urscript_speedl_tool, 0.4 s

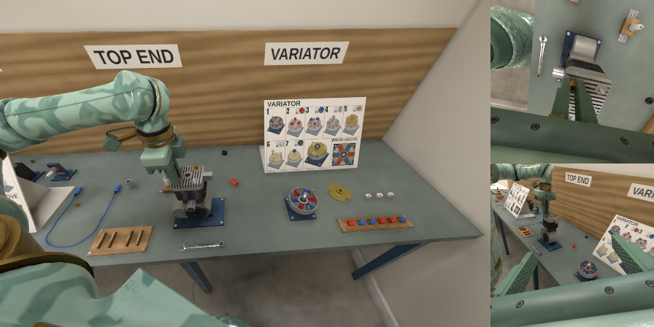R 332 211 73, -77 12 63, 56 -36 75, 110. L -182 338 295, 0 100 0, -9 0 100, 9. Base. Camera 563, 0 70 71, 100 0 0

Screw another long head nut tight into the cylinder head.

speedl(in_tool([0.000, 0.000, 0.000, 0.00, 0.00, 0.00]), a=5) # right
rq_move(0) # right
speedl(in_tool([0.000, 0.002, 0.000, 0.00, 0.00, 2.19]), a=5) # left
rq_move(255) # left
set_base([0.000, 0.000, 0.000])
